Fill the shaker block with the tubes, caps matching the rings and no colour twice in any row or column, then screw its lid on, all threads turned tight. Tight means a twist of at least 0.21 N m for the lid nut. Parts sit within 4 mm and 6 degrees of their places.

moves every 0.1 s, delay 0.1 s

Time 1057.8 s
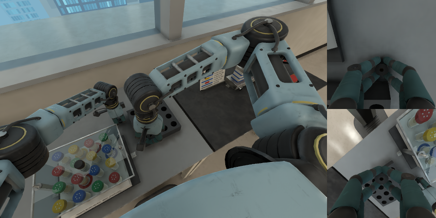C554 R492612299500600500401500516000t519495630i519507630m481511630r481490631e561546329 L446654342500600500456500590002t519510631i519491632m481490632r481511632e425573272

Lt500495500r500493499
Lt500494498i500510496m500509496r500491496
Lt500489495i500517492m500517492r500483492
Lt499485492i500523487m500522487r500478488
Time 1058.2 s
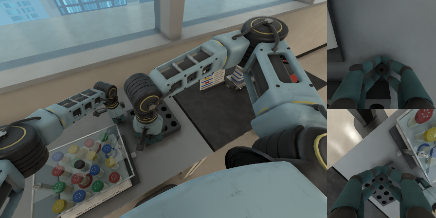C554 R491612299500600500401500516000t519495630i519507630m481511630r481490631e561546329 L446654342500600500456500590000t519507632i519492632m481492632r481509632e425572272

Li500522488m500521489
Lt499488494
Lm500518490
hold
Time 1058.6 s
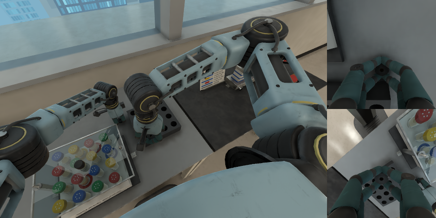C554 R492612299500600500401500516000t519495630i519507630m481511630r481490631e561546329 L446654341500600500456500590000t520504630i519496631m481496631r481506631e425573272

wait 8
L500496498
L500492498
L500486499
L500481499
